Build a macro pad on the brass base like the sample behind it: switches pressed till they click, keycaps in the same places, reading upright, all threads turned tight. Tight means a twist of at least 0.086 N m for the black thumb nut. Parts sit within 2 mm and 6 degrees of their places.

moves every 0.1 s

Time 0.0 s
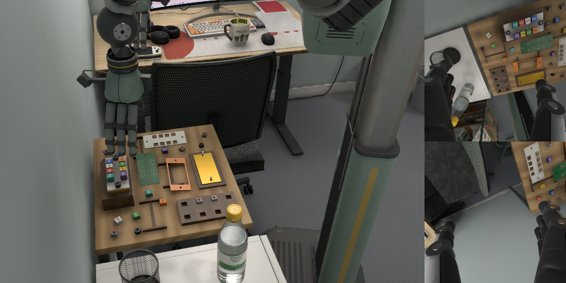C537 R447637560500600500488500401126t500425645i523574647m500574647r477574647e504540602 L457637438500600500511500599126t500576645i523426647m500426647r477426647e503529391

R501499501 L501499501
B500500503
B500500511
R502499500 L502499500 B499500522
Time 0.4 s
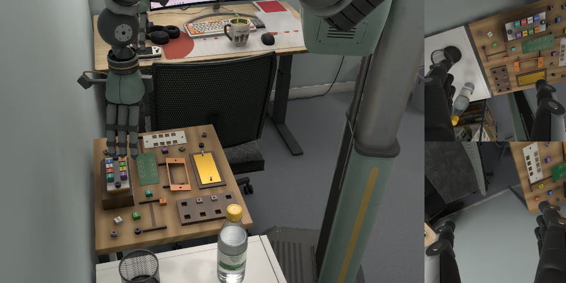C537 R446637558501600500491500400126t500425645i523574647m500574647r477574647e502540601 L459637436501600500509500600126t500576645i523426647m500426647r477426647e504529390

R502499499 B498500533
B498500543
B498500552
B498500560
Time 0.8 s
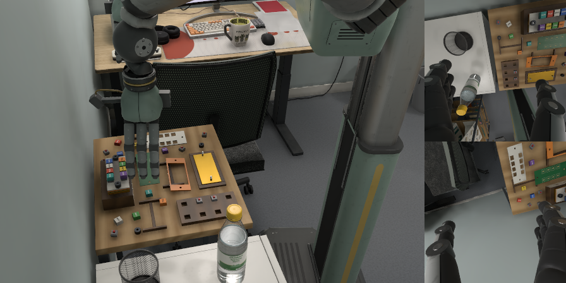C537 R440637537500600500505500400126t500425645i523574647m500574647r477574647e491540590 L470637418501600500495500600126t500576645i523426647m500426647r477426647e520529380

B498500566
B497500572
B497500576
B497499578
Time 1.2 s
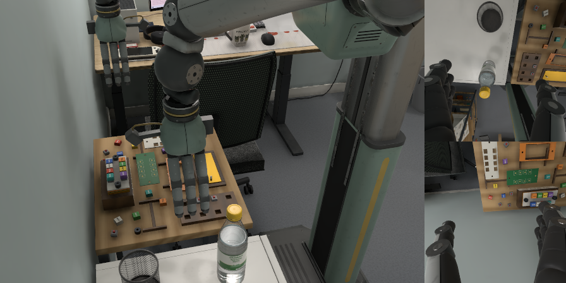C537 R437637504501600500526500404126t500425645i523574647m500574647r477574647e475540567 L492637394500600501473500596126t500576645i523426647m500426647r477426647e548529369

B497499579
L501499501 B497500577
B497500575
B497500571
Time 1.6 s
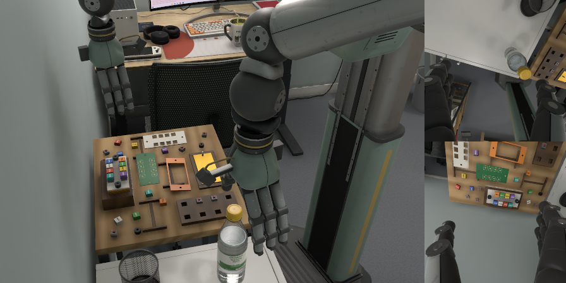C537 R441637469500600501548500412126t500425645i523574647m500574647r477574647e464540539 L520637375500600501452499588126t500576645i523426647m500426647r477426647e581529363

B497500566
B498500559
B498500550
B499500541
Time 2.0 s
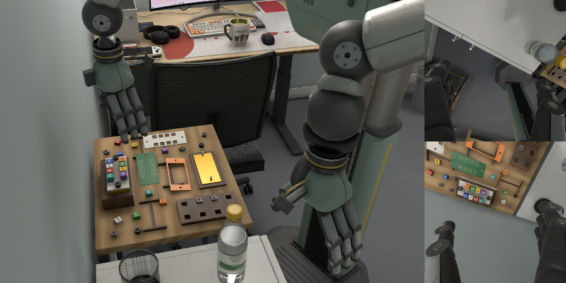C537 R450637445500600501562500422126t500425645i523574647m500574647r477574647e460540517 L544637366500600501438499578126t500576645i523426647m500426647r477426647e607529365

B499500531
B499500520
B499500509
hold
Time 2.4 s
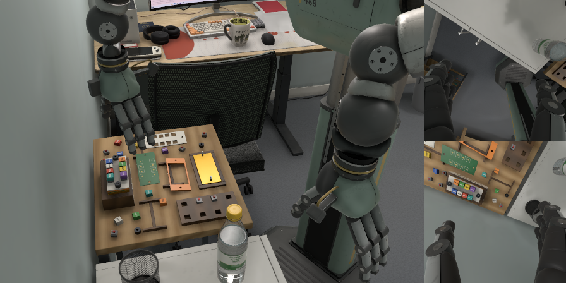C537 R453637438500600501566500425126t500425645i523574647m500574647r477574647e460540508 L551637364500600501434499575126t500576645i523426647m500426647r477426647e616529366

hold
hold
hold
hold
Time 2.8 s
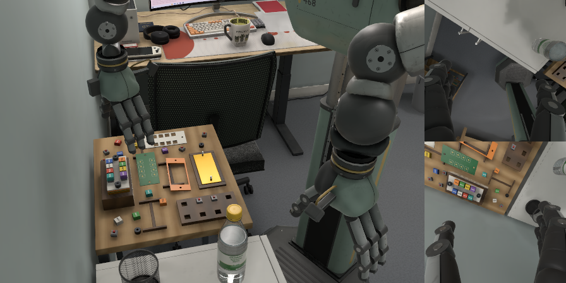C537 R453637438500600500566500425126t500425645i523574647m500574647r477574647e460540508 L551637364500600501434500575126t500576645i523426647m500426647r477426647e616529366

hold
Ri500504499r500504499
Ri500512494r500512494
Ri500518490r500518490
Ri500518490r500518490
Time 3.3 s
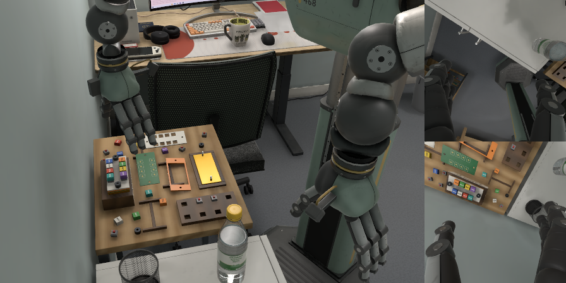C537 R453637438500600500566500425126t500425645i523583642m500574647r477583642e460540508 L551637364500600501434500575126t500576645i523426647m500426647r477426647e616529366

Ri500514491r500514491
Ri500512491r500512491
Ri500505495r500505495
hold
Rt500501500i500505495m500499500r500505495
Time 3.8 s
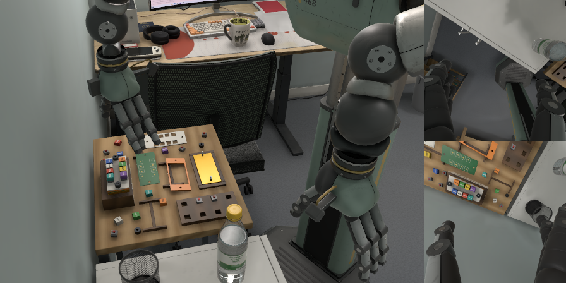C537 R453637438500600500566500425126t500424645i523597634m500574647r477597634e460540508 L551637364500600501434500575126t500576645i523426647m500426647r477426647e616529366

R501505508500496500500t500505500m500496500
R500511517500490500500t500508500m500492500
R500520527500483499500t500510500m500490500
R500527535501478499500t500511500m500490500
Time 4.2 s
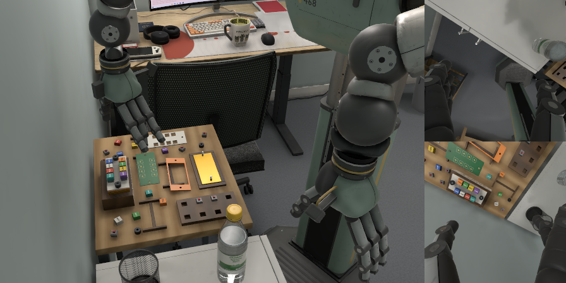C537 R453642444501600501576500435116t500432645i523598633m500566647r477598633e458541513 L551637364500600501434500575126t500576645i523426647m500426647r477426647e616529366

R499530540501475499500t500509500m500490500
R499531541501474499500t500507499m500489499
R500531540501474499500t500506499m500489499e493517523
R501531540501474499500t500506500m500489500e493520526
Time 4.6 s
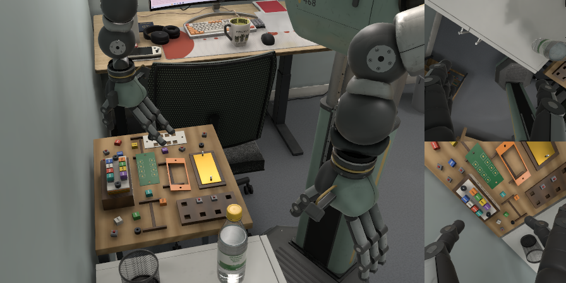C537 R452655461501600503595500468094t500441645i523598633m500553646r477598633e454547525 L551637364500600501434500575126t500576645i523426647m500426647r477426647e616529366

R501531540501474500500t500507500m500490498e494524527
R500530540502474500500t500508500m500489493e496523524
R500530540502474500500t500509500m500494497e497524527
R501530539501475500500t500509499m500495494e499530529
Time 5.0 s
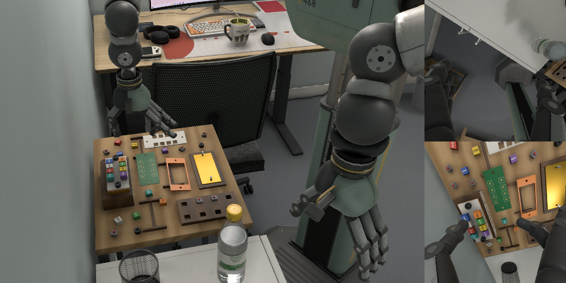C537 R452669478500600505600499507073t500449645i523598633m500540642r477598633e452557537 L551637364500600501434500575126t500576645i523426647m500426647r477426647e616529366

R501527534501478500500t500509495m500497495e500524526
R500521527501482500500t500509493
R500511515501490500500t500506495m500498499
R501503506t500508502i500503498m500488497r500503498
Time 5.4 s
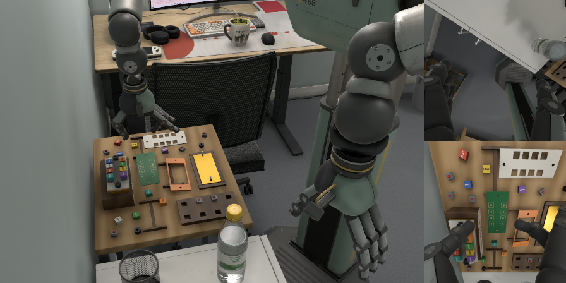C537 R452678490499600507595499532060t500459640i523598633m500536637r477598633e452564546 L551637364500600501434500575126t500576645i523426647m500426647r477426647e616529366

R501499501500499500500t500500498i500505496m500501500r500505496
Rt500503498m500499500
Rt500507496i500500499m500493498r500500499
Rt500499496i500501499m500504500r500501499
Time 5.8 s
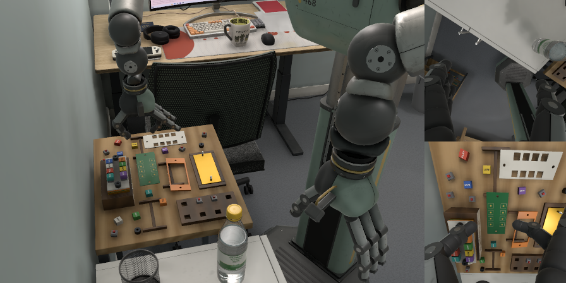C537 R452678490499600507594499533051t500464638i523601631m500532637r477601631e453564546 L551637364500600501434500575126t500576645i523426647m500426647r477426647e616529366

Ri500502498r500502498
R502499501i500503497r500503497
Ri500504496r500504496
hold
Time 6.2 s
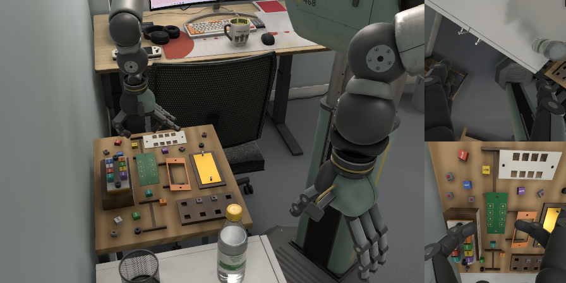C537 R452678490499600507594499533057t500462635i523599632m500537637r477599632e453564546 L551637364500600501434500575126t500576645i523426647m500426647r477426647e616529366

Ri500503498r500503498
hold
Ri500503497r500503497
R501502501
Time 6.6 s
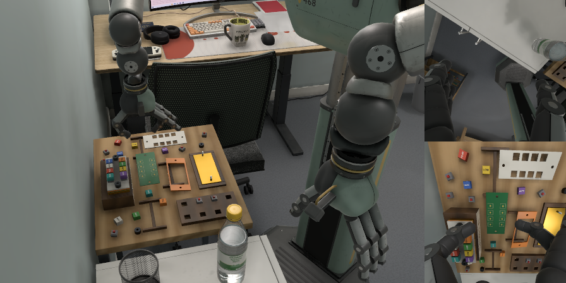C537 R452678490499600507594499533058t500461636i523602630m500537637r477602630e453564546 L551637364500600501434500575126t500576645i523426647m500426647r477426647e616529366

R501508503e501512500
R501517504e500517500
R502526506e501518498
R502529507500499501500
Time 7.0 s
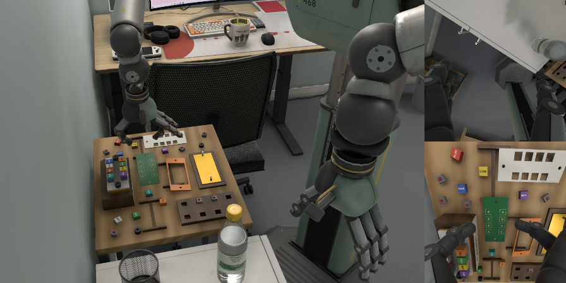C537 R453687492499600507594498533058t500461636i523603629m500537637r477603629e453570546 L551637364500600501434500575126t500576645i523426647m500426647r477426647e616529366

R501526506
R502519504
R501508501
hold
